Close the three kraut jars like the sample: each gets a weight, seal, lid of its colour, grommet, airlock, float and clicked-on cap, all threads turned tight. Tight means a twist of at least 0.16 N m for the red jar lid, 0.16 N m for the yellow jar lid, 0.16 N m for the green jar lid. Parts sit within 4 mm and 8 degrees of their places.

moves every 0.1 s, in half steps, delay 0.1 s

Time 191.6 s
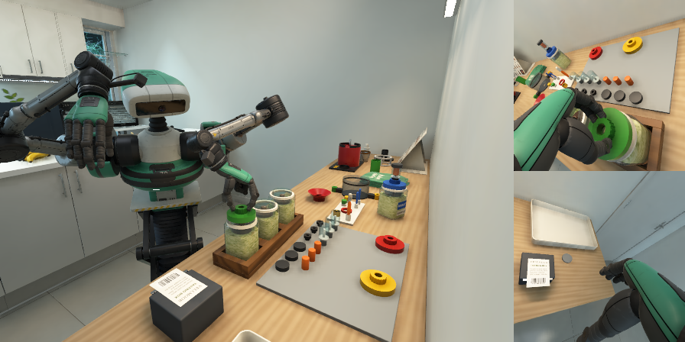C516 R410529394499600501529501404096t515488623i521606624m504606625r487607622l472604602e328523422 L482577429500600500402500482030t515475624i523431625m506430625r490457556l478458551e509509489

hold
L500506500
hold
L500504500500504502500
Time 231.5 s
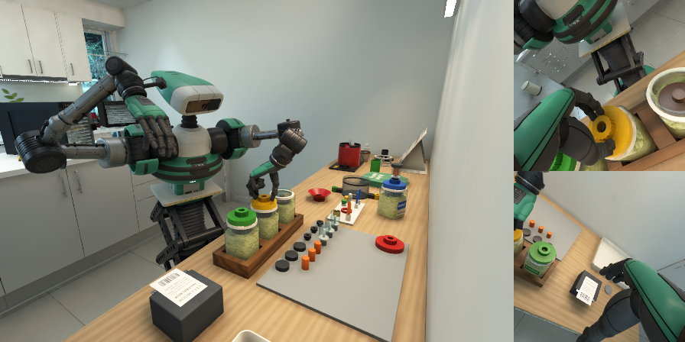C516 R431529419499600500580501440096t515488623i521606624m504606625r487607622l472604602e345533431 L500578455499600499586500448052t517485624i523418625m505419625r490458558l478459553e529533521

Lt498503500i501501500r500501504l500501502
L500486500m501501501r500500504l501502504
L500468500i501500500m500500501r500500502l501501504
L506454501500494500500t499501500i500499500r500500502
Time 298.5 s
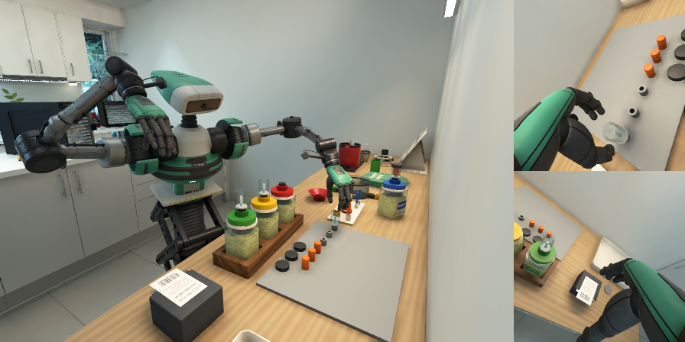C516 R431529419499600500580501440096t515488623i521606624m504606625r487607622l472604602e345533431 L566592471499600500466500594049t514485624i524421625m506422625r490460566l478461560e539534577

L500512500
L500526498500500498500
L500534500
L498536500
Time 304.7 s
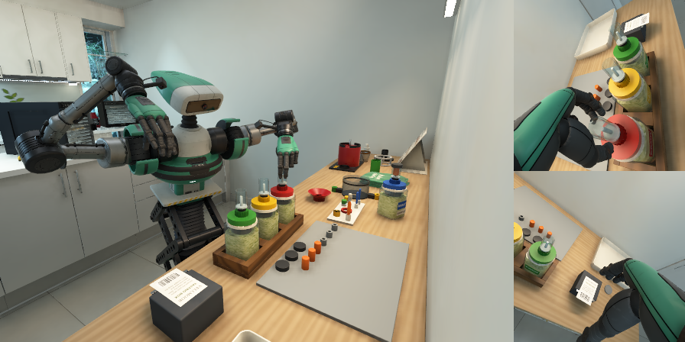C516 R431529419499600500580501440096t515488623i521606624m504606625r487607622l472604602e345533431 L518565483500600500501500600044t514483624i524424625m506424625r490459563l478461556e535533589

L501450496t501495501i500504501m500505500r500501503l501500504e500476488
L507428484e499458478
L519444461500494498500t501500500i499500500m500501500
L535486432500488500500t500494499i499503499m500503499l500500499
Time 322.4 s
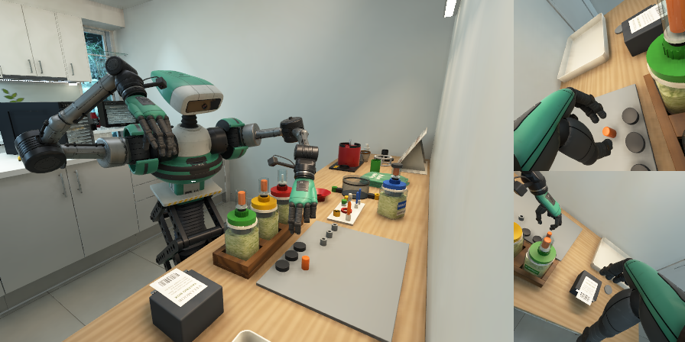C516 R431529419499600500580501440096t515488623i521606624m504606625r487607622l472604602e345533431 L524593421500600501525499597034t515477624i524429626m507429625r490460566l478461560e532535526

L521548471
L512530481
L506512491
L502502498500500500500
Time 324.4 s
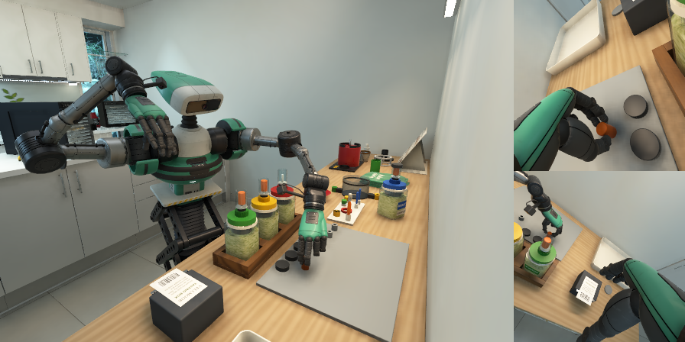C516 R431529419499600500580501440096t515488623i521606624m504606625r487607622l472604602e345533431 L528610415500600500526500596017t515470624i524439626m507438625r490460566l478461560e529544520

Lt501500499i499503499m500501499
Lt501496498i499505498m499504498r500500498l501500498
Lt501492497i499505498r500500497
L500496500l501500497
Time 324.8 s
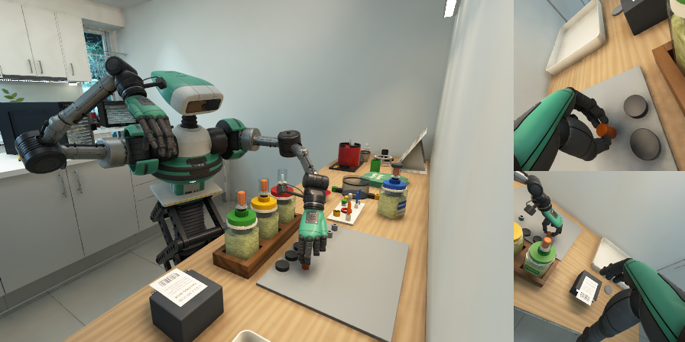C516 R431529419499600500580501440096t515488623i521606624m504606625r487607622l472604602e345533431 L528610415500600500526500596016t515470624i524441625m506439625r490460564l479461558e529544520

L500480500t500494499i500503500m500502500r500500497
L498460502r500500497l500500498
L497438515500498500500i499504499l500500498
L494422532500496500500m500503499r500499498l500499498e518450539
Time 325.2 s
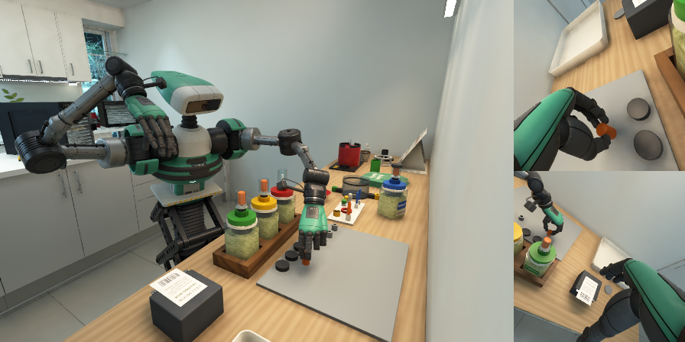C516 R431530419499600500580501440096t515488623i521606624m504606625r487607622l472604602e345533431 L528602416500600500526500597015t514470624i524440626m506439626r490460561l479461555e531541522

L491420555500494500500e527444560
L488424572500492500500t501493498r500499498l500499498e528446578
L486432582500492502500t501492498i500504499e526454585
L486428582500492502500m500504498r500499498l500499498e519458584
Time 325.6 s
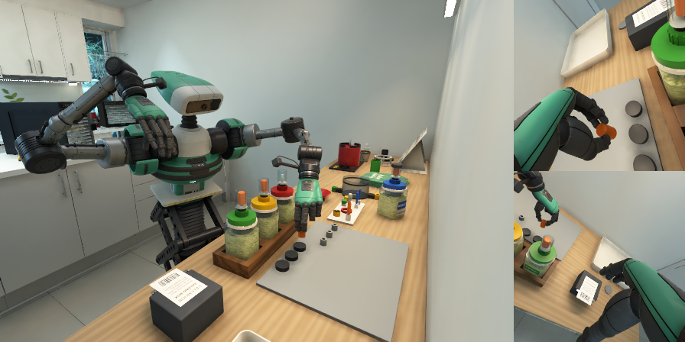C516 R431529419499600500580501440096t515488623i521606624m504606625r487607622l472604602e345533431 L526586430500600499521501598015t514470624i524440626m506439626r490459559l479460553e536529538

L486432582502492502500t501492498i499505498r500499498l500499498e513468581
L486430581502492502500e507470584
L486428582500490502500r499499498
L486430582502490502500
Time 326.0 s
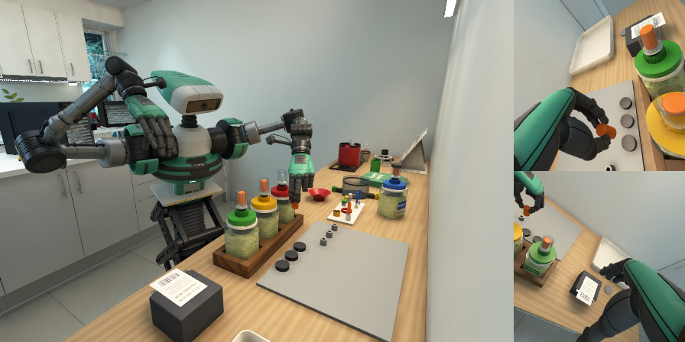C516 R431529419499600500580501440096t515488623i521606624m504606625r487607622l472604602e345533431 L523573445500600499515501599015t514470624i524441625m506440625r490458557l478459552e538524551

L486430582502492500500
L486430582502492500500
L486430582502492502500
L486432582502494502500
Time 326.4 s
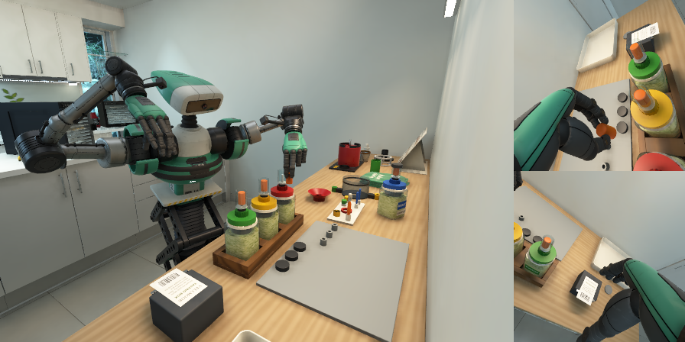C516 R431530419499600500580501440096t515488623i521606624m504606625r487607622l472604602e345533431 L521558463501600499508501600015t514470624i524441625m506440625r490458556l478458551e538522568

L488450582502492502500e489510566
L488472578502490502500e489518564
L490492561e491522547
L494504540502498500500
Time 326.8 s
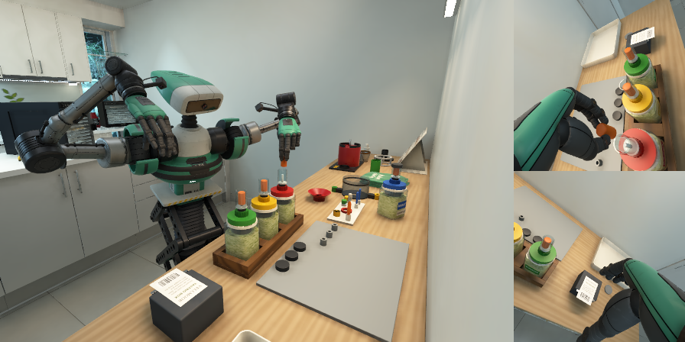C516 R431529420499600500580501440096t515488623i521606624m504606625r487607622l472604602e345533431 L518549481500600499502501600015t514470624i524441625m506440625r490458556l478458551e535526585

L498506519
hold
hold
L500512498
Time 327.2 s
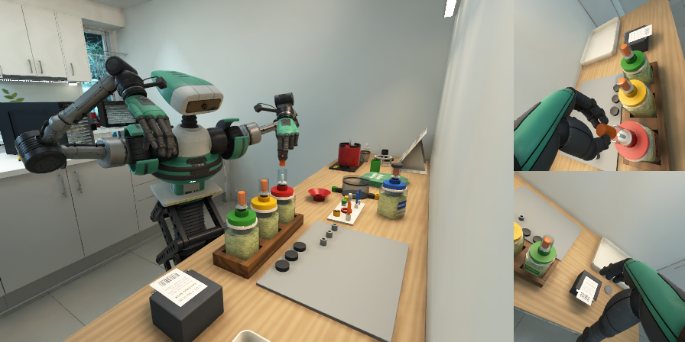C516 R431529419499600500580501440096t515488623i521606624m504606625r487607622l472604602e345533431 L517550483500600500502500600015t514470624i524441625m506440625r490458556l478458551e535528587

L500526498
L500532498
L500530500
L500526500
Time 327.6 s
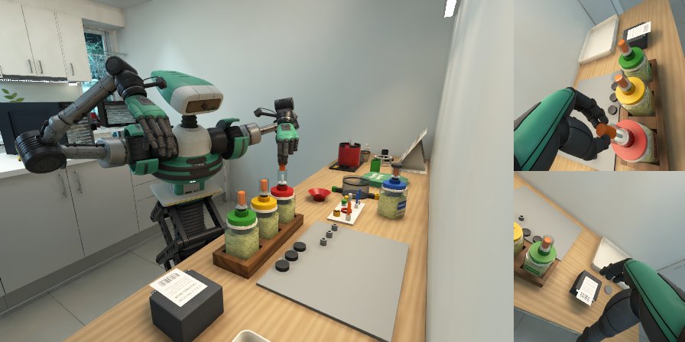C516 R431529419499600500580501440096t515488623i521606624m504606625r487607622l472604602e345533431 L517556483500600500502500600015t514470624i524441625m506440625r490458556l478458551e535530587

L500522500
L500514500
hold
hold
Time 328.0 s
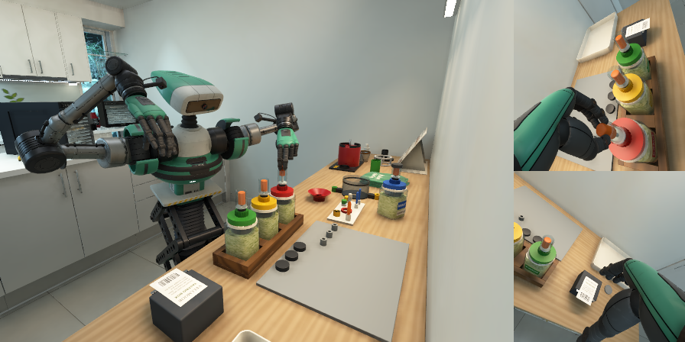C516 R431529419499600500580501440096t515488623i521606624m504606625r487607622l472604602e345533431 L517559483500600500502500600015t514470624i524441625m506440625r490458556l478458551e535531588

Lt501494498i500503499m500502499r500499500
Lt500498500i500501500m500501500r500499500
Lt500501500i500499500m500499500r500501500
Lt500501500i500499500m500499500r500501500
Lt500502500i500498500m500498500
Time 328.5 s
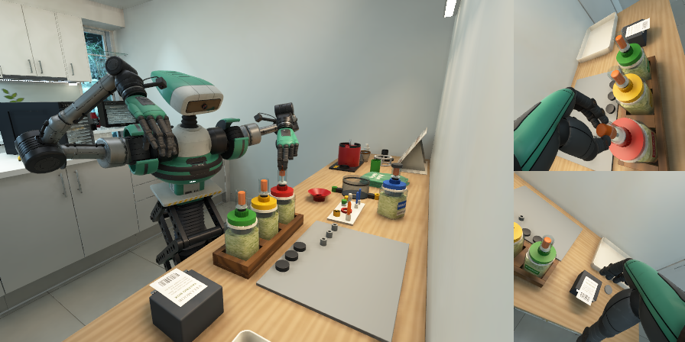C516 R431529419499600500580501440096t515488623i521606624m504606625r487607622l472604602e345533431 L517559483500600500502500600018t514472624i524440625m506438625r490458556l478458551e535531588

Lt500502500i500497500m500497500
Lt500505500i500493500m500494500r500500501l500501501
Lt501503500i500492500r500502503l500501504
Lt501501500i500495500r500501506l500501503
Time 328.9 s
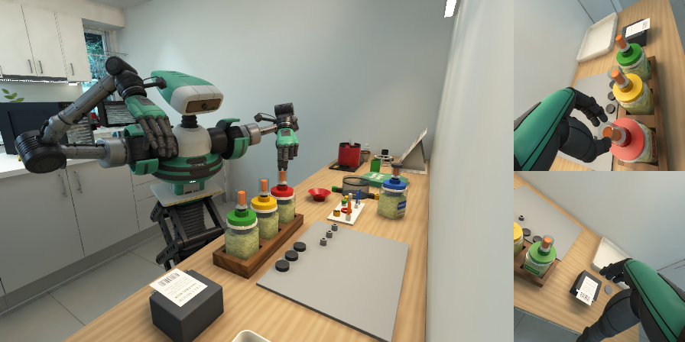C516 R431529419499600500580501440096t515488623i521606624m504606625r487607622l472604602e345533431 L517559483500600500502500600027t514475624i524434625m506433625r490459557l478459553e535531588

Lr500501504l501501506
L500498500r500500503l501501504
L500486500r500500502l501501504
L500472500r500500502
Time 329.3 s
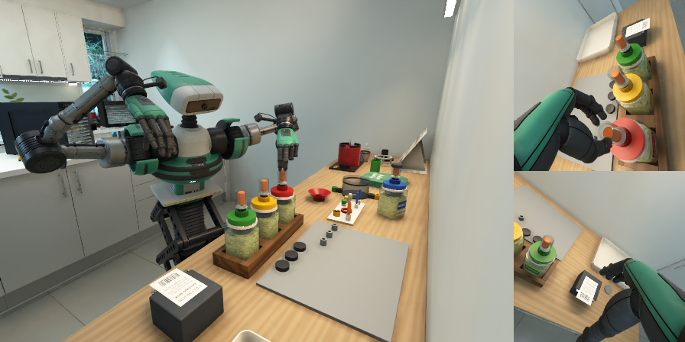C516 R431529419499600500580501440096t515488623i521606624m504606625r487607622l472604602e345533431 L517558483500600500502500600028t515475624i524432625m506432625r490460563l479461558e535531588

L500452502r500500502
L498438502r500500502
L498434500r500500502e496468491
L500438500e496470491
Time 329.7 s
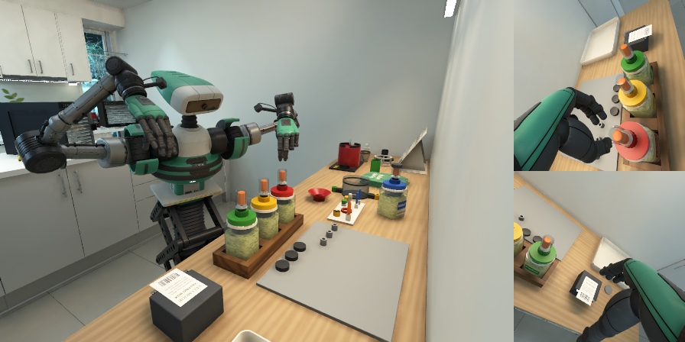C516 R431529419499600500580501440096t515488623i521606624m504606625r487607622l472604602e345533431 L517547483500600500502500600028t515475624i524432625m506432625r490460565l479461559e535526586

L500452500
L498470500
L500486500
L500496502
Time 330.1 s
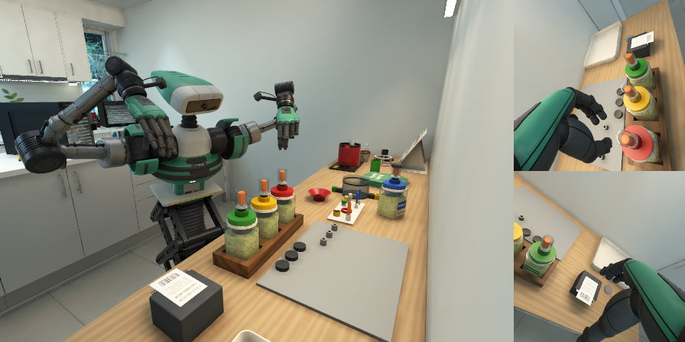C516 R431529419499600500580501440096t515488623i521606624m504606625r487607622l472604602e345533431 L517539483500600500502500600028t515475624i524432625m506432625r490460566l479461559e535523584

hold
hold
R500502500 L500502500
R502514498e512524489 L502514498e513536485
R504532497e528556476 L503532495500500502500e528578468
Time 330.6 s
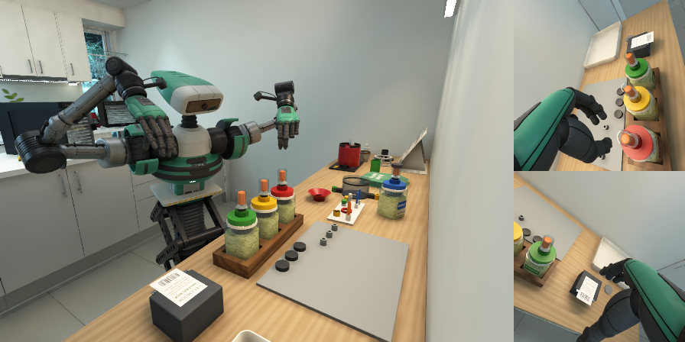C516 R431530419499600500580500440096t515488623i521606624m504606625r487607622l472604602e345535430 L517540483501600500502500600028t515475624i524432625m506432625r490460566l479461559e536526583

R503548495502500502500e535576470 L505550495e531602461
R503548495e533576473 L504550497e528602459
R498540500e535570472 L498540500e526596456
R495520505e532552477 L497520505500500498500e521578455
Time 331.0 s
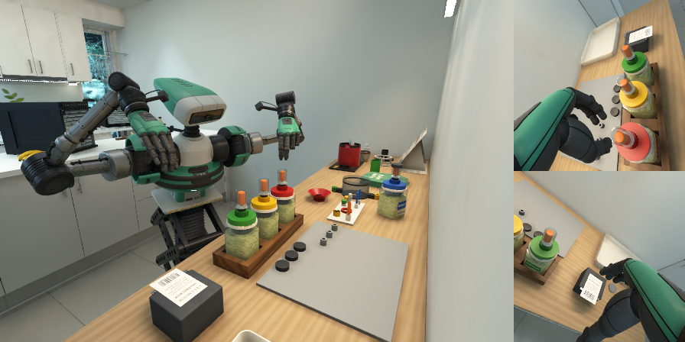C516 R431541419499600501580501440096t515488623i521606624m504606625r487607622l472604602e352551424 L518551482499600500502500600028t515475624i524432625m506432625r490460566l479461559e542547575

R495502507498500498500e523526485 L495502507e512550461
L497492505e506520478
hold
hold
